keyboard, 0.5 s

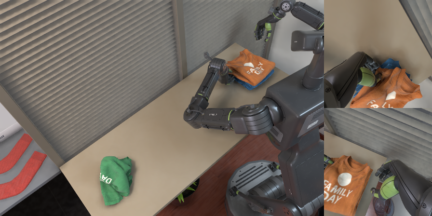R 422 1135 1294, -11 90 -42, -63 27 73, 37, tips 15 21 124, 21 72 125, 4 73 125, -13 74 121, -27 75 109. L 238 1237 1156, 70 42 58, 41 -90 16, 0, tips 15 -43 122, 21 -58 125, 4 -58 124, -13 -55 122, -28 -57 109. Base. Camera 1290, -9 79 60, 99 12 0

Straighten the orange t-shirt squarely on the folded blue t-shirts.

L> d9 r2 w10 i3 l4 thumb 1 -6 -4 index 0 5 -2 middle 0 3 -1 ring 0 2 0 little 1 1 0
